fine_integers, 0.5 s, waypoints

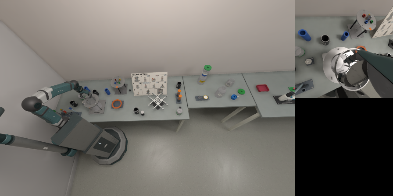R 178 -286 279, 26 53 -81, -34 -73 -59, 52, tips 18 41 121, 21 104 125, 4 113 124. Base. Camera -797 -129 1380, 30 -38 -87, -85 -52 -7
17786,-28584,27922,-24606,5423,-1933,5234,1764,4078,12053,2115,10360,12493,432,11264,12390,0,0,0

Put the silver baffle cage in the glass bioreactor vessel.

17805,-28603,22708,-24632,5443,-1890,6054,1787,3334,12241,2120,10364,12525,417,11439,12320,-2,0,1
